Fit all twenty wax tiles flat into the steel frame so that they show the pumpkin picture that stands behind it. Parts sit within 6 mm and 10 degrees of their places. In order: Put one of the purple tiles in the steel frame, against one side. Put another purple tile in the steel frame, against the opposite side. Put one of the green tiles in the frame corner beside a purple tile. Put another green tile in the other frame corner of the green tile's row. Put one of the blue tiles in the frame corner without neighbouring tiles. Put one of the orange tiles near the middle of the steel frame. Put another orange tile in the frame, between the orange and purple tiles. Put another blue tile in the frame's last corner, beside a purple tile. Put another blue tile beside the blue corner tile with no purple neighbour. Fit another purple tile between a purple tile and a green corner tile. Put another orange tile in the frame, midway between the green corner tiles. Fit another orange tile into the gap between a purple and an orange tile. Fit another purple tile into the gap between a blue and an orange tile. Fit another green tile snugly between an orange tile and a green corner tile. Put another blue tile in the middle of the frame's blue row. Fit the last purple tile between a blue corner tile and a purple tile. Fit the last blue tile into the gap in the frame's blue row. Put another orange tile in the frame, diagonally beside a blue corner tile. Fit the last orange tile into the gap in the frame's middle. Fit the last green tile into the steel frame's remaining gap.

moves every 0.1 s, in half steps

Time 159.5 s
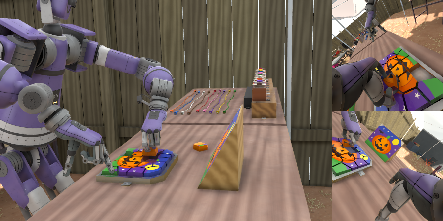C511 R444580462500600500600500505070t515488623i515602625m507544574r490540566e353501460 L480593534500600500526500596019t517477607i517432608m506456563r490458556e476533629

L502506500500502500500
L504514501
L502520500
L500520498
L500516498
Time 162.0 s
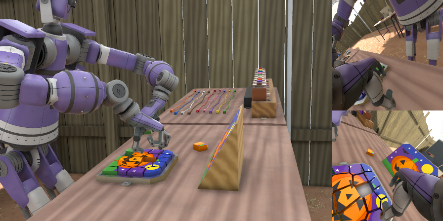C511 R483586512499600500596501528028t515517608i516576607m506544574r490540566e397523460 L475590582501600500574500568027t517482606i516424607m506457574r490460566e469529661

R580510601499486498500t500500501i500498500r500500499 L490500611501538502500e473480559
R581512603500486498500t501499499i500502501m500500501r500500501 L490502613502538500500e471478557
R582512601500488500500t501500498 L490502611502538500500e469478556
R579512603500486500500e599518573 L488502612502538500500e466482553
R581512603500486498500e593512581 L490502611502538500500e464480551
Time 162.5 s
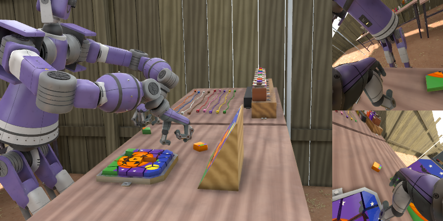C511 R503589539499600500592501540029t516516607i516578608m506544574r490540566e425530476 L472590611501600500592499540027t517482606i516424607m506457574r490460566e461524676

R580510601500486498500e585510588 L489502607502536500500
R576514598500488498500e577510594 L489508598501532502500
R569516586500488498500 L493514585501528502500
R559520575500490498500 L494522571502522500500
R549526560500492498500 L495528552502518500500
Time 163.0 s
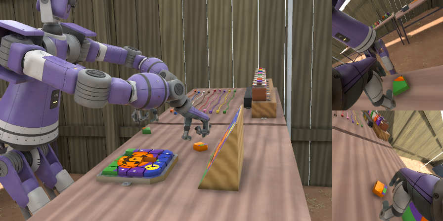C511 R521594562499600500587501549029t516516607i516578608m506544574r490540566e443533500 L469594633500600500599500516027t517482606i516424607m506457574r490460566e453521686

R530528537 L496528530500510500500
R518526519500498498500 L498524514500504500500
R507516506 L499516504
R502506500
R500502500500500500500
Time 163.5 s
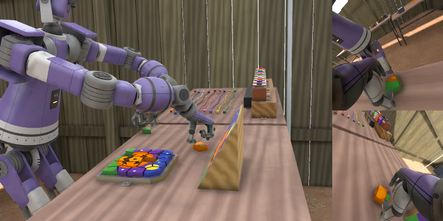C511 R524598566500600500586500551029t516516607i516578608m506544574r490540566e446535508 L469598636500600500599500512027t517482606i516424607m506457574r490460566e452522686

R500500500
hold
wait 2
R497506503
R494510509
R494516509
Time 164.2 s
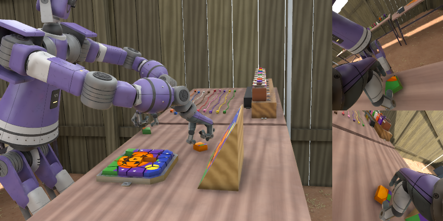C511 R524599567500600500586500551029t516516607i516578608m506544574r490540566e446536509 L469598636500600500599500512027t517482606i516424607m506457574r490460566e452522686

R499516504
R500514500
R500508500t500502500i500497500
R500506500t501508500i501492500
Rt501512500i501488500
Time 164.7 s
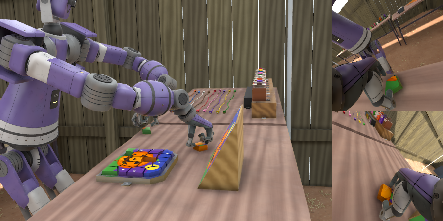C511 R523602567500600500586500551025t517519607i516575608m506544574r490540566e445537510 L469598636500600500599500512027t517482606i516424607m506457574r490460566e452522686

Rt501511499i501488500
Rt500503500i500500499
Rt500501498i501496497m500500499r500500498
Rt500505497i502492496m500500497r500500497
Rt500507497i502490496r500500497
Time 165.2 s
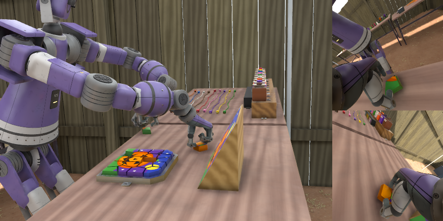C511 R523602567500600500586500551020t517522607i517570607m506544573r490540565e445537510 L469598636500600500599500512027t517482606i516424607m506457574r490460566e452522686

Rm500500497r500500497
R500496500t500511496i501488496m500500497r500500497
R500480500m500500497r500500497
R499460498500498500500m500500497r500500497
R490436491500494500500m500500497r500501497e501466465
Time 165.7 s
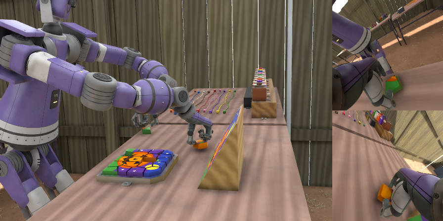C511 R523598567500600500586500551020t517522607i517570608m506544568r490540560e445536508 L469598636500600500599500512027t517482606i516424607m506457574r490460566e452522686

R475428477500488500500e493460447
R446440451500474500500m500500497r500501498
R423462429500462500500
R408484415500456502500m500500497r500501498
R403496411500454502500
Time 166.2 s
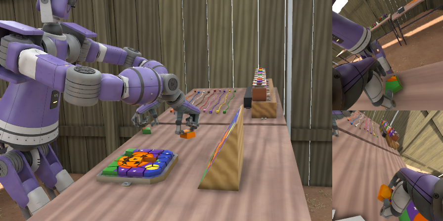C511 R509585553501600500571500570020t517522607i517570608m506544564r490542557e436529488 L469598636500600500599500512027t517482606i516424607m506457574r490460566e452522686

R404500414500454502500
R406502416500454502500
R411506420501456502500e428490440
R416510423501458502500
R431518437500466502500
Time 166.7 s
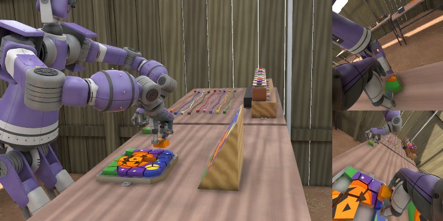C511 R486586532501600500539500592020t517522607i517570608m506544563r490542556e418527470 L469598636500600500599500512027t517482606i516424607m506457574r490460566e452522686

R446524451500472502500
R468530471500484502500
R483530485500492502500
R495520497
hold
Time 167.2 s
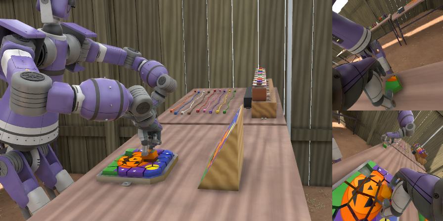C511 R478592525500600500526500597020t517522607i517570608m506544563r490542556e411529467 L469598636500600500599500512027t517482606i516424607m506457574r490460566e452522686

hold
hold
R500506500 L499504506500502500500
R500514502 L499510510
R500520502 L499516510
R500522500 L499518504
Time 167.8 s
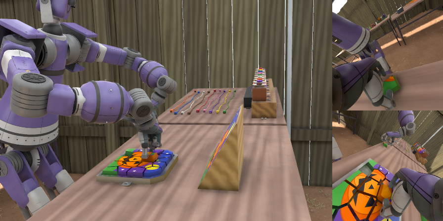C511 R478595525500600500526500597020t517522607i517570608m506544563r490542556e412531468 L469599637500600500599500511027t517482606i516424607m506457574r490460566e451522686

R500518500 L498514500
R500512500t500508498i501491497m500501500r500501500 L500508500t500498500i500503500
R500506500500502498500t500503499i500497499r500501500 L500504500t500492500i501508500
Rt500499500i500501500m500499500r500499500 Lt501489500i501512500
R500500500500500500500t500498500i500502500m500499500r500499500 L500502500t501490500i501511500
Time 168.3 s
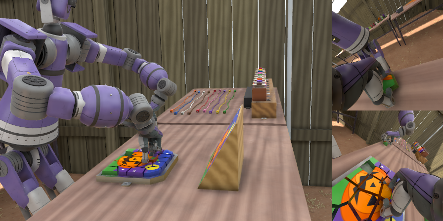C511 R478598525500600500527500596021t517522607i517570608m506544563r490543556e411532468 L469602637500600500599500511018t517477607i517430608m506457574r490460566e451523686

R500500500t500497500i500503500 Lt500498500i500501500
Rt499496500i499505500m500500504r500499503 Lt500500499i501503498m500500499r500500499
Rt499498500m500500506r500499505 Lt500496497i502507496m500500497r500500497
Rm500500506r500499505 Lt500493497i502510496
Rm500500505r500499505 Lm500500497r500500497
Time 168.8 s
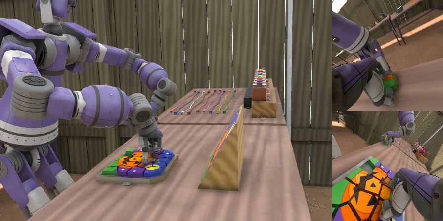C511 R478598525500600500526500596027t516518607i516576608m506543569r490541560e412532468 L469602637500600500599500511018t517477607i518431607m506457571r490460563e451523686

L500498500t500490497i501512496m500500497r500500497
R500492500 L500480500m500500497
R500484498 L500458498500498500500m500500497r500500497
R498476491m500500501r500500501 L506434485500488500500m500500497r500499497
R496474484m500500502r500500502 L508424469500476500500
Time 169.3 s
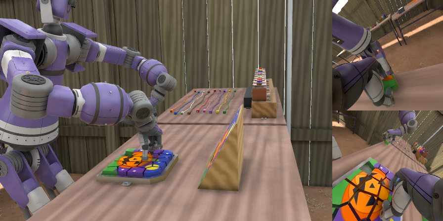C511 R478595525500600500526500596027t516518607i516576608m506543572r490540564e411531468 L469594636500600500599500514018t517477607i517431608m506457567r490460559e450521687

R492472473m500500502 L514438444500456500500m500500497r500499498e506480500
R489476462t500500499 L515466425500438500500e510490494
R486480449m500500501r500500501 L513488415500430502500e511502490
R484484442 L511498416500430502500m500499499r500499499e506506493
R483486438 L509502416498430500500
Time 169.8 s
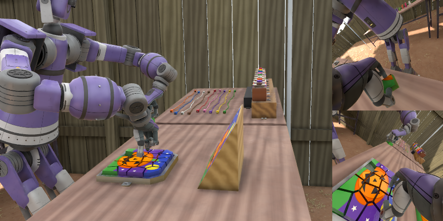C511 R475589514500600500527500596026t516518606i516576608m506543574r490540566e405527464 L473585618500600501579500562019t517477607i517431608m507456564r490458557e452519686

R481488435 L507502415498430500500
R480490433 L503502414498428500500
R480492433e472482487 L499502415500428500500
R482492433 L497502417500430498500
R482490433 L493500416499430498500
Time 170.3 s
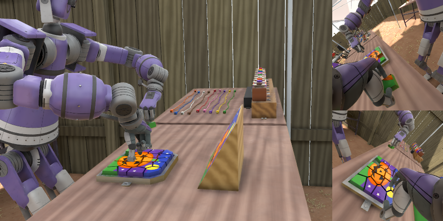C511 R470586497500600500526500596026t516518606i516576608m506543574r490540566e397523460 L474586597500600502527498596019t517477607i517431608m506456563r490458556e455521684

R483490436 L488500418499430498500
R482492433 L484502416498428500500e522540464
R482492433 L482500417498430500500
R480492433 L480500416499428498500
R481492437 L478500416499428498500
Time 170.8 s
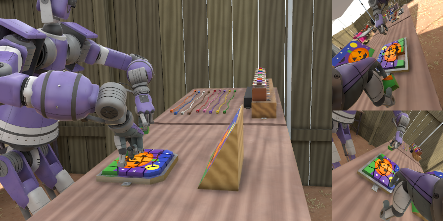C511 R466584480500600500526500596026t516518606i516576608m506543574r490540566e392521458 L470586576499600501466498594019t517477607i517432608m506456563r490458556e461532673

R484494442 L476500417499428498500
R486494449 L473500419499428498500
R487494453 L469500418499428498500e512576355
R488494458 L466502421500432498500e506558349
R491494463 L465504427500436498500e491548351
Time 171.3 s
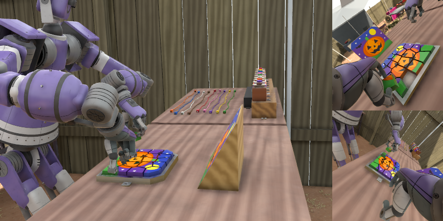C511 R462582467500600500526500596026t516518606i516576608m506543574r490540566e390520458 L463586555499600500417499556019t517477607i517431608m506456563r490458556e466550641

R491496469 L466514438500444498500e474544374
R493498478 L473524454500456498500e468536405
R496496483 L481530470500472500500
R497498487 L491530485500486500500
R498498493 L497522495
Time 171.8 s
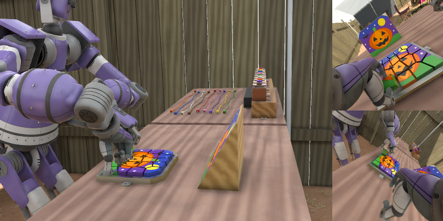C511 R461581460500600500526500596026t516518606i516576608m506543574r490540566e390519458 L458591544500600500403500525019t517477607i517431608m506456563r490458556e460559620

R499500498
hold
hold
L500502500500496500500
L502504500500494500500
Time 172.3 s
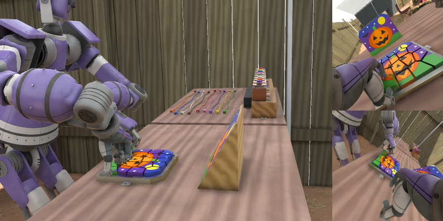C511 R460581460500600500526500596026t516518606i516576608m506543574r490540566e390519458 L457593544500600500403500523019t517477607i517431608m506456563r490458556e459559620

L502508500500494500500
L502514500
L500518500500498500500
L500518500
L500514500
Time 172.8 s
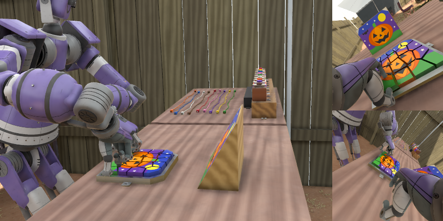C511 R460581460500600500526500596026t516518606i516576608m506543574r490540566e390519458 L458597544500600500402500520019t517477607i517431608m506456563r490458556e458561620

L500510500t500492497i501509497r500499500
L500506500t500497499i500503499r500499500
L500504500t500501500i500499500r500501500
Lt500502500r500501500
Lt500503500i500498500
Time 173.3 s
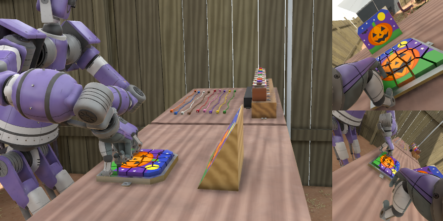C511 R460581460500600500526500596026t516518606i516576608m506543574r490540566e390519458 L458598544500600500402500520020t517479607i517431608m506456563r490458556e457561620

Lt500503500i500497500
Li500496500
L500498500i499496500
L501484502i499497500
L502468509i499498500m500500501r500500501
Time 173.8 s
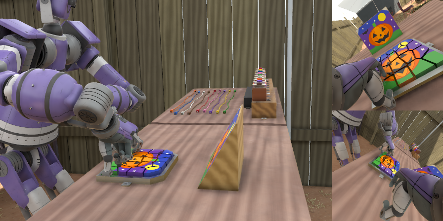C511 R460581460500600500526500596026t516518606i516576608m506543574r490540566e390519458 L458596544500600500402500521025t517481607i516426608m506456563r490458556e457561620

L506452524m500501505r500501505e518482511
L512444542t499502499i500498499m500502507r500502506e524478527
L519438563t499504500i500496500m500501507r500502506e538460545
L522436576t499503500m500500506r500501505e553434559
L523440578i500498500m500499504e552424565
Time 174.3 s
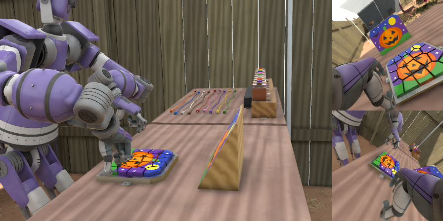C511 R460581460500600500526500596026t516518606i516576608m506543574r490540566e390519458 L462581558500600499402500521030t516484607i516422608m506457573r490460564e466552629

L521446573e535436565
L517456562r500500501e521454557
L514464551502500500500e514456549
L511474536e511462536
L508480525e510466525
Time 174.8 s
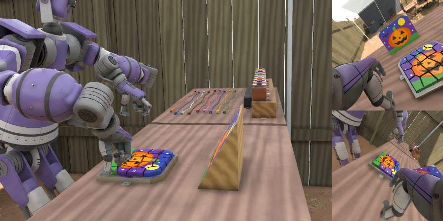C511 R460581460500600500526500596026t516518606i516576608m506543574r490540566e390519458 L465571572500600500402500521031t516484607i516422608m506456574r490460566e471539643

L505492514
hold
L500500500
hold
hold
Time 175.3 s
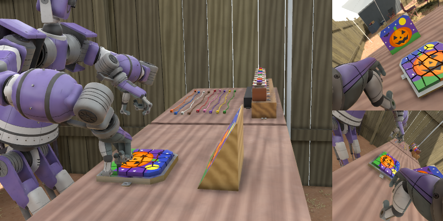C511 R460581460500600500526500596026t516518606i516576608m506543574r490540566e390519458 L465570573500600500402500521031t516484607i516422608m506456574r490460566e472537645

hold
hold
hold
hold
hold
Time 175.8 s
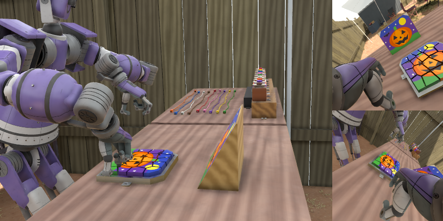C511 R460581460500600500526500596026t516518606i516576608m506543574r490540566e390519458 L465570573500600500402500521031t516484607i516422608m506456574r490460566e472537645

done
